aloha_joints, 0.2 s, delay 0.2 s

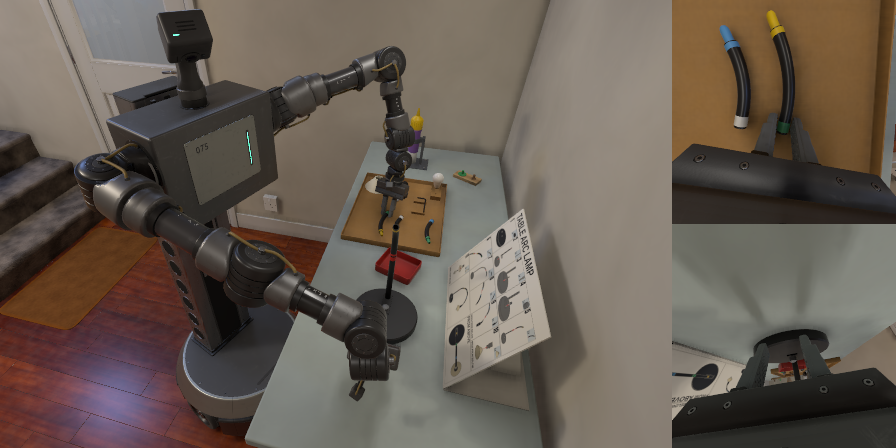R joints 78 -3 -111 20 -63 55 12, 622 -29 49, -23 63 -74, -94 -35 0, 44. L joints -56 121 -7 108 -13 11 37, 346 507 20, 1 -24 -97, -100 -4 0, 20. Torso joints 709. Base. Camera 858 -532 863, -46 64 -62, 81 59 0
[-0.983, 2.115, -0.127, 1.891, -0.227, 0.191, 0.642, 0.18, 1.358, -0.056, -1.929, 0.353, -1.091, 0.963, 0.218, 0.40, 0.709, 0.000, 0.000, 0.000]

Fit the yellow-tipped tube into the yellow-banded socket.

[-0.964, 2.116, -0.138, 1.898, -0.232, 0.193, 0.642, 0.00, 1.358, -0.056, -1.928, 0.354, -1.093, 0.962, 0.217, 0.40, 0.709, 0.000, 0.000, 0.000]
